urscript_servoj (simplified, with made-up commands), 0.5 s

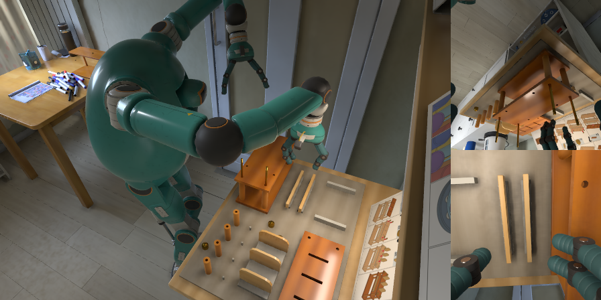R joints 94 65 -78 93 -80 87 74, 493 -233 150, -1 2 -100, -90 43 2, 56, tips 0 -42 146, 12 33 147, -12 28 147. L joints 113 71 -80 133 -72 53 98, 328 34 250, 12 -48 -87, 98 20 3, 126, tips 0 75 145, 12 -74 147, -12 -74 147. Torso joints 483. Base. Camera 323 -867 753, -6 75 -66, 100 4 -5
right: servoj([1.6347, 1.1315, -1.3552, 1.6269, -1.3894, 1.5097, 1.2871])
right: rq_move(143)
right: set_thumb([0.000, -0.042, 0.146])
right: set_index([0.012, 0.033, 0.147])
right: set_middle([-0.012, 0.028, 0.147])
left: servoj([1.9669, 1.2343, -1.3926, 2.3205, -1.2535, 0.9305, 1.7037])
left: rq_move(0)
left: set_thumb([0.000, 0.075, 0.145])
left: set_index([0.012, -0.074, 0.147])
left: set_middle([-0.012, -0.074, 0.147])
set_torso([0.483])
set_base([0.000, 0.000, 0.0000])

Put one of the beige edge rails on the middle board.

right: servoj([1.5560, 1.0567, -1.4081, 1.4770, -1.4244, 1.4256, 1.1800])
right: rq_move(205)
right: set_thumb([0.000, -0.024, 0.146])
right: set_index([0.012, 0.020, 0.146])
right: set_middle([-0.012, 0.019, 0.147])
left: servoj([1.9622, 1.2323, -1.3954, 2.3186, -1.2545, 0.9283, 1.7012])
set_base([0.000, 0.000, -0.0002])
